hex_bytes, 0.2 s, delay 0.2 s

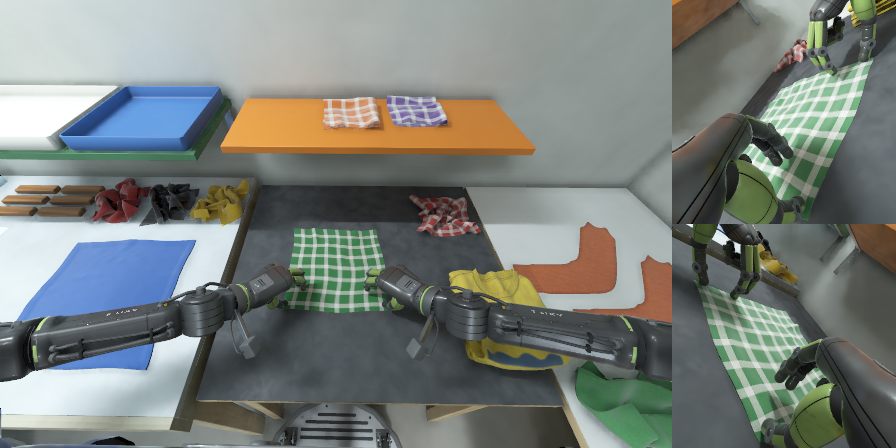R 103 586 284, -22 94 25, -65 -34 68, 39, tips 16 20 124, 24 74 125, 6 74 125, -10 40 66, -21 39 60. L -106 586 286, 23 94 25, -66 34 -67, 40, tips 14 -19 124, 24 -74 125, 6 -74 125, -10 -40 66, -21 -39 60. Base. Camera 610, 0 75 66, 100 0 0

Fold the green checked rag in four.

87679E7E18238017FF8908008008008008008008008008008008008008008008008668787D97E880081D86880E8037FF800800800800800800800800800800800800800800800
